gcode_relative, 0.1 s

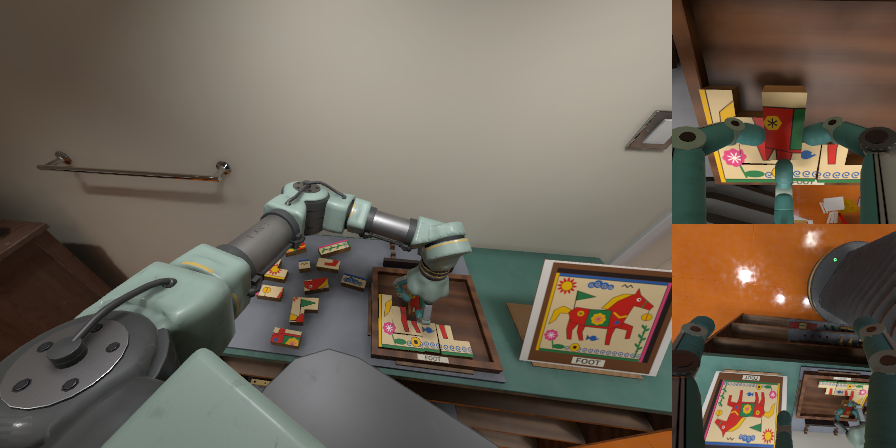R 266 -384 1098, 0 0 -100, 0 100 0, 142, tips 0 -82 147, 71 41 147, -71 41 147. L 476 33 840, 0 0 -100, 82 -57 0, 36, tips 0 28 134, 24 -14 133, -20 -11 133. Base. Camera 96 41 1418, 63 39 -68, 52 -85 0

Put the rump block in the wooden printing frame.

T2 G91 G1 X-0.4 Y0.2 Z-5.3 A0.0 B0.0 C0.0 S21.2
